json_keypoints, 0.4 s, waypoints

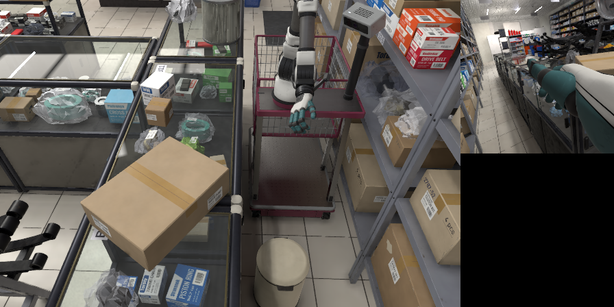R 799 -95 1097, 68 38 -63, 67 -67 32, 0, tips 65 96 79, 23 81 105, 5 84 111, -13 78 106. Camera 1683 -344 1822, -73 -2 -69, -3 100 0
{"arm": {"points": [717.8, -139.5, 1172.6, 792.3, -87.8, 1093.4, 805.7, -101.2, 1099.7], "thumb": [64.7, 95.8, 79.4], "index": [23.0, 80.6, 104.7], "middle": [4.7, 84.3, 111.0], "ring": [-13.4, 78.5, 105.8]}}

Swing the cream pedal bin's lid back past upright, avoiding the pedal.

{"arm": {"points": [792.7, -128.2, 1043.7, 857.4, -86.4, 951.1, 872.4, -97.0, 959.0], "thumb": [65.3, 95.8, 79.0], "index": [22.8, 81.1, 105.4], "middle": [4.7, 83.6, 110.6], "ring": [-13.4, 78.8, 105.3]}}
